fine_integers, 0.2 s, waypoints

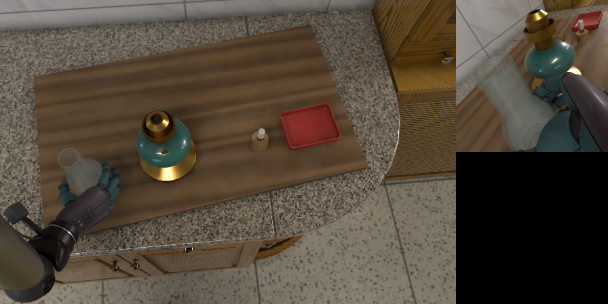R 527 -79 114, 81 16 -56, 19 -98 0, 68, tips 15 6 124, 21 88 126, 3 89 125, -13 87 122, -28 84 110. Camera 201 -293 893, 37 -10 -92, -22 -98 2
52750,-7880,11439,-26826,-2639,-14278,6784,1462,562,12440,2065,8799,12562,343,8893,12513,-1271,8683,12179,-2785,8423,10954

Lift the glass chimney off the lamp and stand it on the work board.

52596,-7915,8714,-26830,-2648,-14249,5342,1447,2859,12244,2023,7651,12558,382,8030,12410,-1241,8459,12164,-2783,8506,10956
